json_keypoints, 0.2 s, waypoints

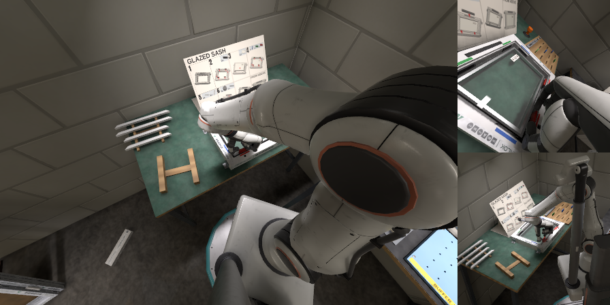R 380 239 51, -14 -5 -99, 74 -67 -7, 18, tips 24 40 155, 24 94 157, 9 64 89, -14 60 80, -31 60 72. Base. Camera 3 179 698, 46 15 -87, 32 -95 0
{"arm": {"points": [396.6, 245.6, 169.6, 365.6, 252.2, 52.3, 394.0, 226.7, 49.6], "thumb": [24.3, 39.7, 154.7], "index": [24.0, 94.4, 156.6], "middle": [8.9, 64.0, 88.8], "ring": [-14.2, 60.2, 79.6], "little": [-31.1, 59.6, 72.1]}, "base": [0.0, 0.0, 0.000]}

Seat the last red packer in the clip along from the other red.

{"arm": {"points": [391.3, 248.3, 165.9, 372.2, 245.0, 47.0, 388.7, 230.1, 46.8], "thumb": [24.2, 47.6, 151.7], "index": [25.0, 87.6, 154.3], "middle": [8.9, 64.0, 88.7], "ring": [-14.3, 60.5, 79.1], "little": [-29.8, 58.4, 73.3]}, "base": [-0.2, 0.0, 0.000]}
